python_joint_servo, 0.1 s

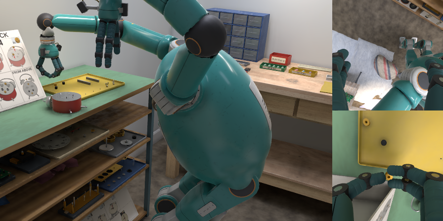R joints 126 56 -84 59 104 -95 -135, 651 -221 69, -3 1 -100, -97 23 4, 2, tips 0 -11 129, 12 7 130, -12 7 130. L joints 78 145 -8 107 -31 115 -63, 248 362 328, 0 0 -100, 0 -100 0, 126, tips 0 75 145, 12 -74 147, -12 -74 147. Torso joints 328. Base. Camera 14 1334 559, 8 -93 -36, -99 -11 6
right.servo_j([2.206, 0.971, -1.463, 1.037, 1.810, -1.658, -2.359])
right.gripper.move(0.002)
right.move_thumb(0.000, -0.011, 0.129)
right.move_index(0.012, 0.007, 0.130)
right.move_middle(-0.012, 0.007, 0.130)
left.servo_j([1.360, 2.527, -0.135, 1.869, -0.547, 2.011, -1.108])
left.gripper.move(0.126)
left.move_thumb(0.000, 0.075, 0.145)
left.move_index(0.012, -0.074, 0.147)
left.move_middle(-0.012, -0.074, 0.147)
torso.move(0.328)
base.move(0.000, 0.000, 0.000)

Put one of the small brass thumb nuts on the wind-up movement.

right.servo_j([2.238, 0.996, -1.439, 1.218, 1.820, -1.664, -2.114])
right.gripper.move(0.000)
right.move_thumb(0.000, -0.009, 0.128)
right.move_index(0.012, 0.005, 0.130)
right.move_middle(-0.012, 0.005, 0.129)
